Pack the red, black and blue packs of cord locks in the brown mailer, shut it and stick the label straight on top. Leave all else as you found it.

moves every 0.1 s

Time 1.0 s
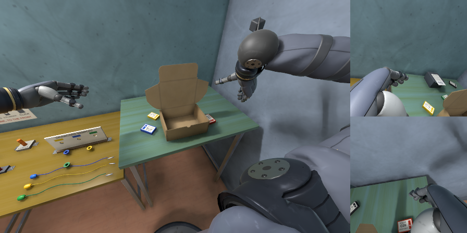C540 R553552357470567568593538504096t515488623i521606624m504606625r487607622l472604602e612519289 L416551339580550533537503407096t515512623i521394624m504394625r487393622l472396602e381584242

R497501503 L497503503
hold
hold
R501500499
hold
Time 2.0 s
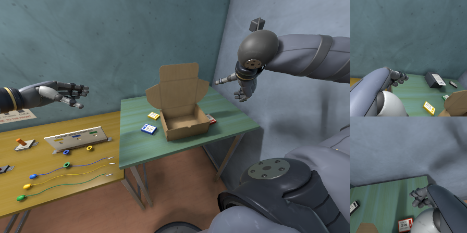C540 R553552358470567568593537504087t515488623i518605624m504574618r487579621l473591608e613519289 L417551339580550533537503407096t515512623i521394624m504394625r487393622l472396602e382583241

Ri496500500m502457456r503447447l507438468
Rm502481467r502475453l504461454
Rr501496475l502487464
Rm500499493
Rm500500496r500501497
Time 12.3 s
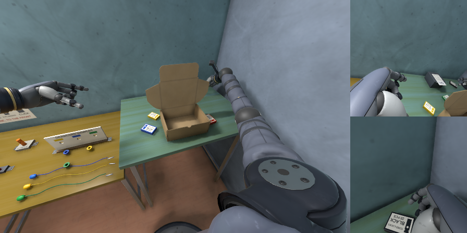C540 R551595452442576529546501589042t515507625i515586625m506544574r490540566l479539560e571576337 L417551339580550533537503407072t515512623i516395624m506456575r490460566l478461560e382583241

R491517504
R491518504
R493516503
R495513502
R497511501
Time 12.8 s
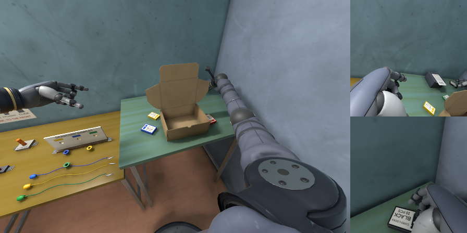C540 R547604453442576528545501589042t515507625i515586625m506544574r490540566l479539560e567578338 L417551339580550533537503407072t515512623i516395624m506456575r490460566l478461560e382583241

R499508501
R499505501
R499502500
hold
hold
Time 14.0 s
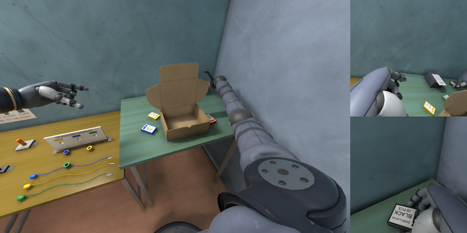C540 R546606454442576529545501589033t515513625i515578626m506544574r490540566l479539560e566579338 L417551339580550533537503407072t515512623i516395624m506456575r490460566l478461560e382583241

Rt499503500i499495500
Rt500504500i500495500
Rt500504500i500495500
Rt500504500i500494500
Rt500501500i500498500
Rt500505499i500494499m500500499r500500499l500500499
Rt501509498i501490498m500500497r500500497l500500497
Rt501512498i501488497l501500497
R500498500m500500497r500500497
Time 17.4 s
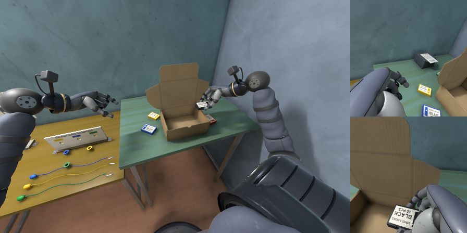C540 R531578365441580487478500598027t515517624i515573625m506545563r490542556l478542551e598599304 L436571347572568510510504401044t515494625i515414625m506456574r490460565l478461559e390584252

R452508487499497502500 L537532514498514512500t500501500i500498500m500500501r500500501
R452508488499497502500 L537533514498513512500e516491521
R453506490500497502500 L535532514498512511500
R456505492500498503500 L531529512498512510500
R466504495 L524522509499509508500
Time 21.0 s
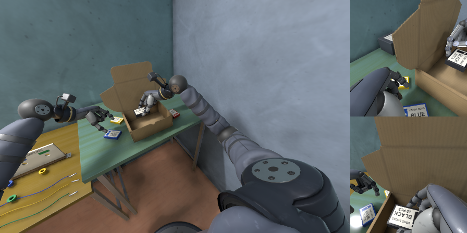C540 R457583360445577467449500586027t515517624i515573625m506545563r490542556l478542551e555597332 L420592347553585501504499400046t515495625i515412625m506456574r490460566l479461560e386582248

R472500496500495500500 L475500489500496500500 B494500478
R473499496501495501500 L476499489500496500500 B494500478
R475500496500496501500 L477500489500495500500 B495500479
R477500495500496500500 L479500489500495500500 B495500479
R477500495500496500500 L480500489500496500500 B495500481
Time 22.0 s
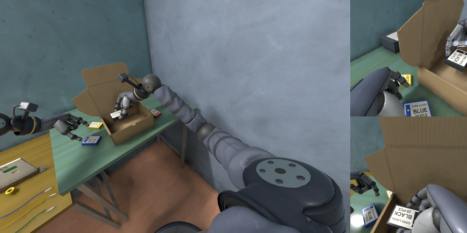C540 R432583355451577459436500577027t515517624i515573625m506545563r490542556l478542551e533594334 L397592336552585509520498402046t515495625i515412625m506456574r490460566l479461560e377582233

R486499495500497500500 L488500491500497500500 B498500490
R488500496 L490500492500498500500 B498500492
R490500496500498501500 L491500494500498500500 B498500494
R492500496 L493499494 B499500496
R493499496500499500500 L495499495500499500500 B499500497
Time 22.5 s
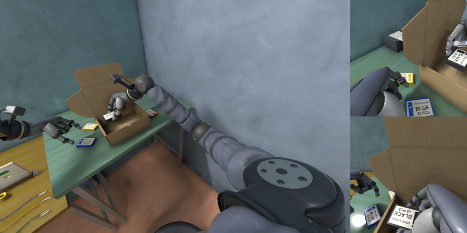C540 R426583353452577457433499574027t515517624i515573625m506545563r490542556l478542551e528593334 L392592332552585512524499403046t515495625i515412625m506456574r490460566l479461560e375582228

R495500497500499500500 L496500496500499500500
R496500498500499500500 L496500496
R497500498 L497500497500499500500
hold
R499499499 L499500499
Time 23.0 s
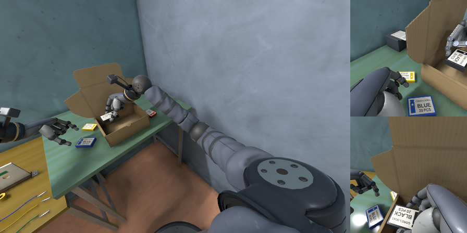C540 R424583352453577456432500573027t515517624i515573625m506545563r490542556l478542551e526593334 L390592330552585512526499403046t515495625i515412625m506456574r490460566l479461560e375582226

hold
hold
hold
R502505500 L502503501
R503512500500501500500 L505508501
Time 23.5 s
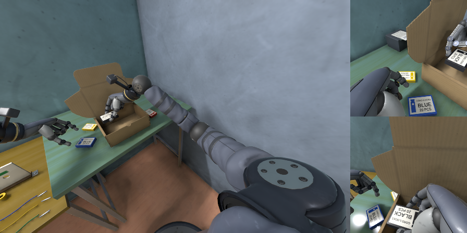C540 R424583351453577456432500573027t515517624i515573625m506545563r490542556l478542551e526593334 L390593330552585512526499403046t515495625i515412625m506456574r490460566l479461560e375582226

R503521501 L509514502
R503529501500501500500 L511517503500501500500
R502533500 L511518503
R502532500 L509517502
R501527500 L505515501
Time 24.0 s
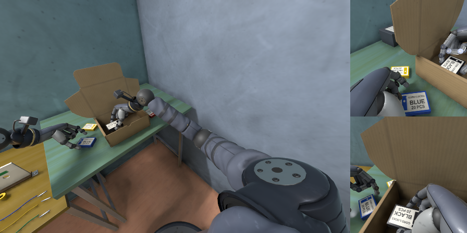C540 R425598352452577457433500574027t515517624i515573625m506545563r490542556l478542551e531601330 L395602331552585512525498403046t515495625i515412625m506456574r490460566l479461560e376586226

R500520500 L503512501
R500513500 L502509501
R500507500 L501505500
hold
L500500500
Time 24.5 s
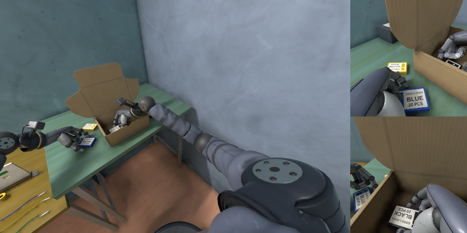C540 R425605352452577457433500574027t515517624i515573625m506545563r490542556l478542551e532604328 L396606332552585512525498403046t515495625i515412625m506456574r490460566l479461560e377588225

Rt500509499i501491499r500501500 Lt500497500i500504500
Rt500503500i500497500 Lt500496500i500505500
Rt500499500i500501500r500499500 Li500505500
Rt500498500i500502500r500499500 Lt500497500i500505500
Rt500497500i500503500 Lt500497500i500505500
Rt500496500i500504500 Li500505500
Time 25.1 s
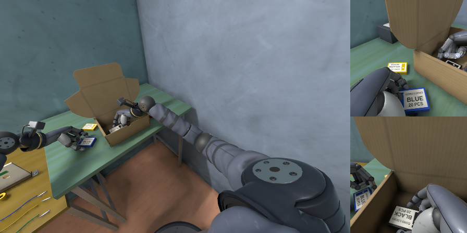C540 R425605352452577457433500574031t515514624i515576626m506545563r490542556l478542551e532604328 L396606332552585512525498403037t515490625i515420625m506456574r490460566l479461560e377588226

Rt500495500i500506500m500499505r500500503l500499503 Lt500497500i500505500
Rt500497500m500500506r500499503 Lt500497500i500505500
Rm500500506r500499507l501498506 Lt500496500i500505500
Rm500500506l500499503 Lt500496500i500505500
Rm500499505 Lt500496500i500505500
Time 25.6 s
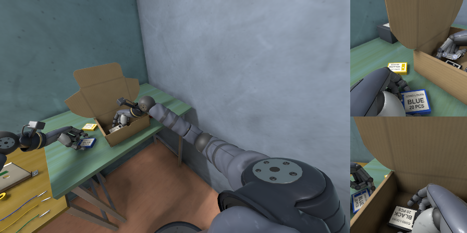C540 R425605352452577457433500574037t514511624i515582626m506544571r490540563l478540556e532604328 L396606332552585512525498403030t515486625i515426626m506456574r490460566l479461560e377588226

Rm500499504r500500502l500500502 Lt500499500i500502500
Rr500500502 Lt500494499i500505499m500500499r500500499l500500499
Rm500500501r500500502 Lt501490499i501509498m500500497r500500497l500500497
R500499500t500501500r500500502l501500502 Lt501488498i501511497l501500497
R500494500 L500497500t500487498i501513497m500500497r500500497
R500488500 L500492499i501512498m500500497r500500497l501499497
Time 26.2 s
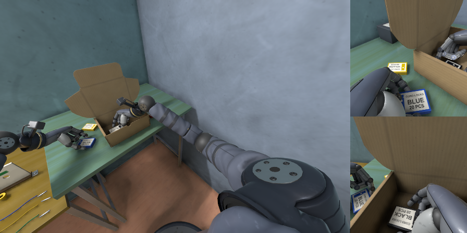C540 R425604352452577457433500574036t515511624i515582626m506543574r490540566l479540559e532603328 L396605332552585512525498403028t515485624i515428625m506456571r490460563l479461557e377588226

R500478499 L500482497500499500500m500500497
R501470500t500496500i500505500 L501473496500497500500m500500497r500500497
R505466504t500487500i500513500 L505464496501494500500m500500497r500500497l500500498
R511468509500499500500t500485500i500515500 L511459497500491500500
R521473517 L522460503500490500500m500500497r500499497l500500498
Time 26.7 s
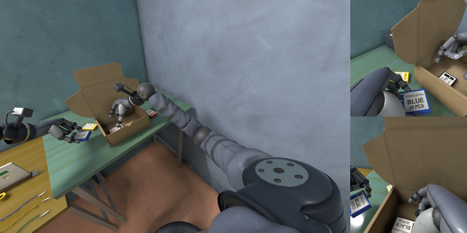C540 R427589354452577457433499574052t514501625i515593626m506543574r490540566l479540559e531597333 L398590331551585517533499406027t515484624i515427625m506456567r490460559l479460553e375582226

R530479525500498499500 L531466512500490500500
R538485529500497499500 L537477521500491500500m500500497l500499499e510493531
R542490530500496500500 L540486527500492500500
R543495530499495501500 L541493531500493500500m500499498r500499499l500499499
R543499531499495500500 L539498533501494501500
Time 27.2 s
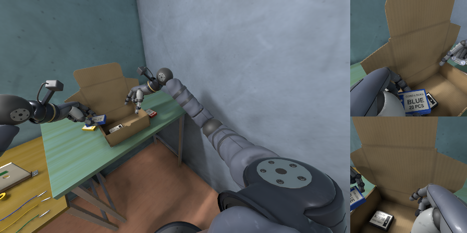C540 R447581368455577454428500570060t514496624i515598626m506543574r490540566l479540559e541591337 L417579342547585525548499412027t515484624i515427625m506456563r490459557l478459552e380577242

R539507532499495500500 L537503535501494500500
R534514533500494500500 L536505536500494500500t501488499r499498499l500499499
R526521535500494500500 L533506537500494500500e530497535
R519523535500496499500 L529507535501495500500e527493530
R510520526500497499500 L521507526501496500500e517489520
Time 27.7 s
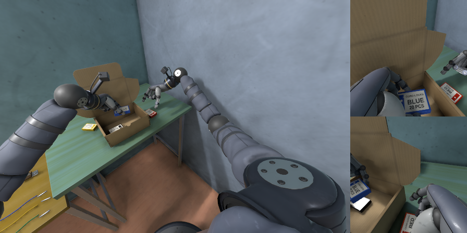C540 R464590386460576449422501563060t515496624i515598626m506543574r490540566l479540559e545587338 L436581362544585530557499418028t515484625i515428625m506455563r490457556l478458551e394574261

R504513516 L512503517501497500500e511490513
R501506507 L505501507
R500501502
R500500500
L499500500
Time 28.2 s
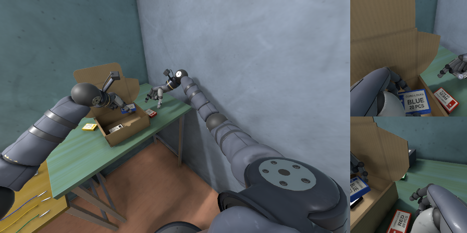C540 R466593391461576449421501561060t515496624i515598626m506543574r490540566l479540559e544585339 L439582366543584532559500419028t515484625i515428625m506455563r490457556l478458551e397572264

hold
L500500500
R499503498 L500505500
R498507496 L500512501500499501500
R495513494 L500521501
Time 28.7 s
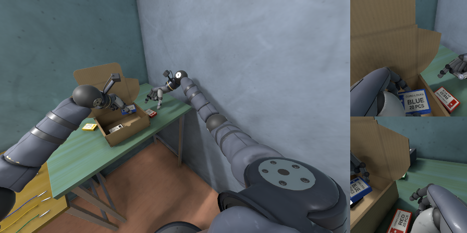C540 R465595390461577449421501561060t515496624i515598626m506543574r490540566l479540559e544587339 L439585367542585532560500420028t515484625i515428625m506455563r490457556l478458551e398573264

R494517493 L501528501
R494518492 L500533501
R495516493 L500532501
R497513495 L500527500
R499511497500501499500 L500521499
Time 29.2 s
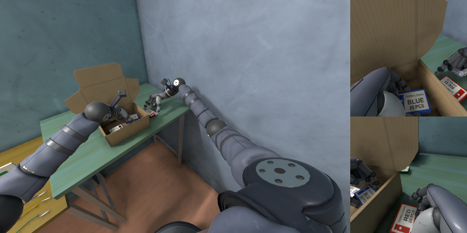C540 R462603387461577449421501561060t515496624i515598626m506543574r490540566l479540559e544592336 L439601367542585532560500420028t515484625i515428625m506455563r490457556l478458551e398580261

R499508499 L500513499
R499505499500500500500 L500507499
L500502500
hold
R501500500
Rt500504500i500497500 Lt500491499i501509499
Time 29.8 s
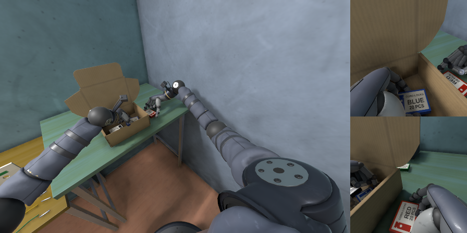C540 R462606386461577449421501562059t515496624i515597626m506543574r490540566l479540559e545593335 L439605367542585532560500420028t515484625i515428625m506455563r490457556l478458551e398582261

R500500500i500496500 Lt500497500i500503500
Rt500504500 Lt500501500i500499500
Rt500504500i500497500 Lt500502500i500498500
Rt500504500i500497500 Lt500503500i500497500
Rt500504500i500497500 Lt500504500i500496500
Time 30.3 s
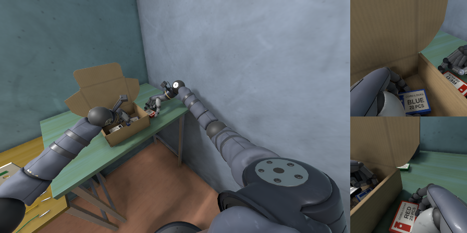C540 R462606386461577449421501562050t515503625i515592626m506543574r490540566l479540559e545593335 L439605367542585532560500420032t515487625i515425626m506455563r490457556l478458551e398582261

Rt500504500i500497500 Lt500505500i500493500m500501505r500502504l500502504
Rt500504500i500497500 Lt500501500m500501506r500501504l500501503
Rt500504500i500497500 Lm500500506r500502507l501502506
Rt500504500i500497500 Lm500500506r500500504l501500502
Rt500504500i500497500 Lm500500505r500500504l501502503
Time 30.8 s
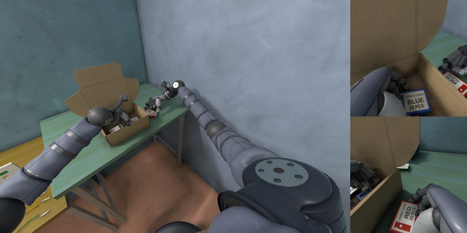C540 R462606386461577449421501562044t515507624i515588626m506543574r490540566l479540559e545593335 L439605367542585532560500420037t515489625i515418626m506456571r490459562l478460556e398582261

Rt500502500i500498500 Lm500501504r500500502l501501503
Rt501506500i501494500m500500498r500500498l500500499 Lr500500502
Rt501510500i501490500m500500497r500500497l500500497 Lm500500501r500500502
Rt501511500i501489500m500500497 L500499500m500500501l500500501
R500497500t500512500i500488500m500500497r500500497 L500494500r500501501
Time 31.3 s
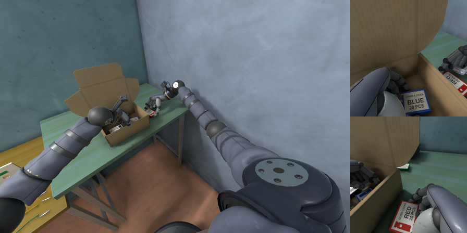C540 R462606386461577449421501562042t515508625i515587626m506544571r490540564l479540557e545593335 L439605367542585532560500420037t515489625i515418626m506456574r490459565l479461559e398582261

R501493500m500500497r500500497l501501498 L500487500
R502484500m500500497l501501498 L500478500e500492504
R504475499501501500500t501512499m500500497r500500497l501501498 L500471498t500496500i500503500e500488506
R504465497501502499500m500500497l500500498 L497468494t500489500i500511500e495486502
R502459494501502499500m500500497r500501497l500500498 L493470487t500489500i500512500
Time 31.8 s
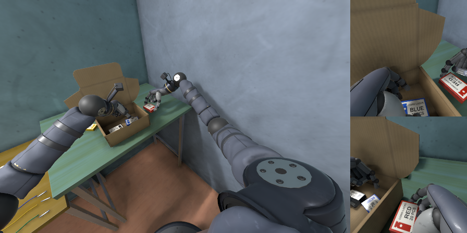C540 R463593386461577450423501563041t515509624i515587626m506544566r490540560l479541553e546590337 L438591365542585532560501420027t515483625i515424626m506457574r490460566l479461559e397577262

R493459487502502498500 L486477476t500489500i500511500
R484464480503503498500m500501497r500501498l500501498 L480485466499500500500t500496500
R474474474503504498500 L475489459t500496500
R468484470502504498500r500501498 L473490457t500498499i500504499
R464493468502504498500 L473490459500501499500t500498500i500501500e475502464
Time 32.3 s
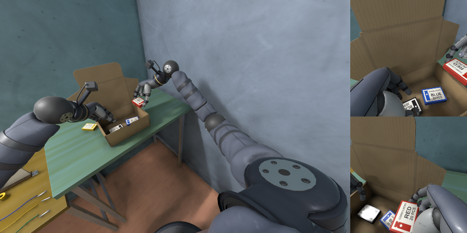C540 R452579374461581457427501568042t515509624i515587626m506545563r490542557l478542551e542586339 L426583346542585532560501420015t515475624i515433625m506457574r490460566l479461559e384575249

R463499467503503498500 L474489464e479504465
R463502467503503499500r499501499 L480490473501500499500e485500474
R463504467502503499500 L488493483
R465506469501503499500 L495496493500500499500
R468507471501503499500
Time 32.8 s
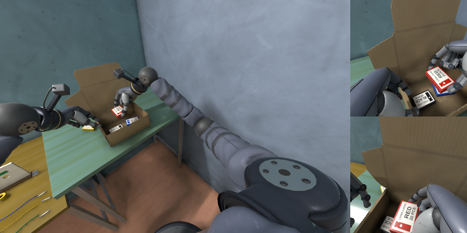C540 R432581356461584462431500573042t515509624i515587626m506545563r490543556l478542551e531588337 L419579336544584533560500420015t515474625i515433626m506457574r490460566l479461559e377575237

R476506478501502499500e485500497
R485503485501501499500
R493501493
hold
hold
hold
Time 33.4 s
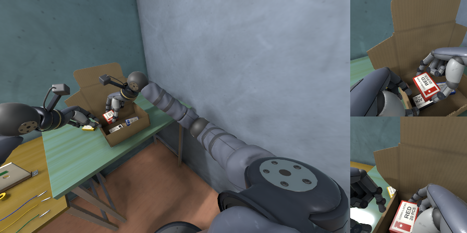C540 R426582351461585464432500574042t515509624i515587626m506545563r490543556l478542551e526589336 L419579336544584533560500420015t515474625i515432626m506457574r490460566l479461559e377575237

Rt499511500i501488500
R501500500
R500504500
R500510500
R500519500
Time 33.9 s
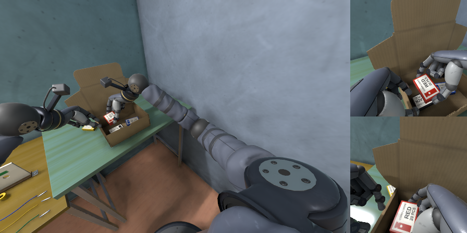C540 R426586351461585464432500574042t514508625i515587626m506545563r490543556l478542551e526590336 L419579336544584533560500420015t515474625i515432626m506457574r490460566l479461559e377575237

R500526500t502512499
R500528499
R500527499
R500522500
R500516500
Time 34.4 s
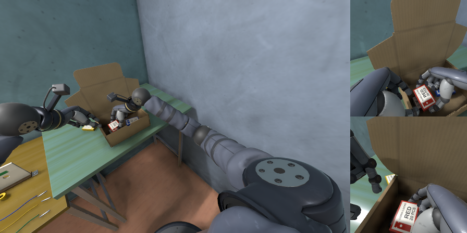C540 R426599351461585464432500574042t515509624i515587626m506545563r490543556l478542551e530597332 L419579336544584533560500420015t515474625i515432626m506457574r490460566l479461559e377575237

R500510500
R500505500t500509500i501491500
R500502500t500503500i500497500
Rt500499500i500501500
Rt500498500i500502500
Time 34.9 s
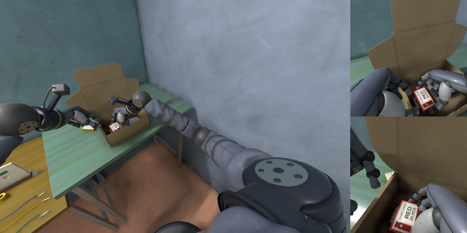C540 R426601351461585464432500574044t515507624i515588626m506545563r490543556l478542551e530598331 L419579336544584533560500420015t515474625i515432626m506457574r490460566l479461559e377575237

Rt500497500i500503500
Rt500496500i500504500
Rt500494500i500505500m500499505r500500503l500499502
Ri500503500m500498507r500499504l501498505
Rm500498508r500498507l500499504
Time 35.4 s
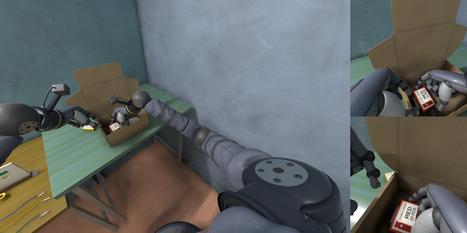C540 R426601351461585464432500574052t515501624i515593626m506543568r490542559l478540554e530598331 L419579336544584533560500420015t515474625i515432626m506457574r490460566l479461559e377575237

Rm500500506r500499504l500499502
Rm500501504r500501503l501498503
Rm500501503r500500502l501499503
Rr500500502l501499503
Rr500500502
Rr500500502l500500501
R500499500l500501501
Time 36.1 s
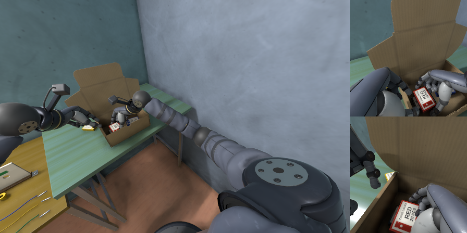C540 R426601351461585464432500574053t515501624i515593626m506543574r490541565l479538559e530598332 L419579336544584533560500420015t515474625i515432626m506457574r490460566l479461559e377575237

R500495500r500499501
R500488500
R500479499
R501471499501500500500t500504500i500497500
R503463500502501501500t500512500i500489500
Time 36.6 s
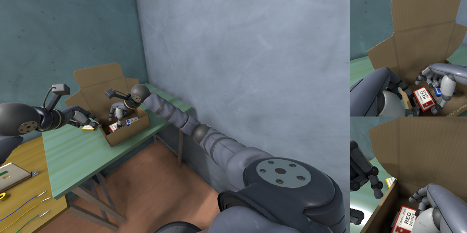C540 R426593351461585465432500574052t515501624i515593626m506543574r490540566l478539559e528594333 L419579336544584533560500420015t515474625i515432626m506457574r490460566l479461559e377575237

R504459501503501501500
R507455502504501501500t500511500i500490500
R509452502505501502500t500510500i500489500
R510451504506501503500t500509500i500489500
R509451505506501503500t500509500i500488500
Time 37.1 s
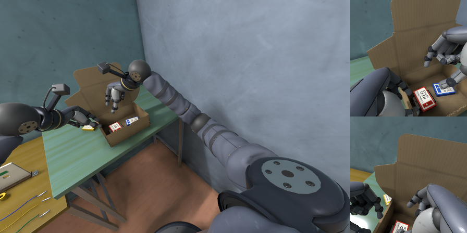C540 R429571352458586471434493575029t515516625i515577626m506543574r490540566l478539559e526583339 L419579336544584533560500420015t515474625i515432626m506457574r490460566l479461559e377575237

R507452506506500502500t500508500i500493500
R505452509506500502500t500503500i500495500
R503452512506500503500t500503500 L504501503
R500454515506500503500t501505499i501492498r500500499 L509502508
R495457521506500502500t500502500i500499500r501500500 L516504516
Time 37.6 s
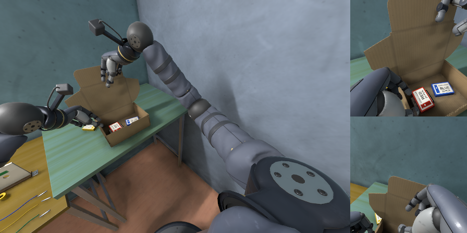C540 R432542358453587483435480573015t515525624i515567626m506543574r490540566l478539559e522567342 L421580338544584533560500420015t515474625i515432626m506457574r490460566l479461559e378575239

R490462526506500501500r501500500 L522506521
R485472529505500500500r500500501 L524509522
R482483529504500499500 L522511519
R484497523503500499500r499500500 L515516512
R488510516 L510519505
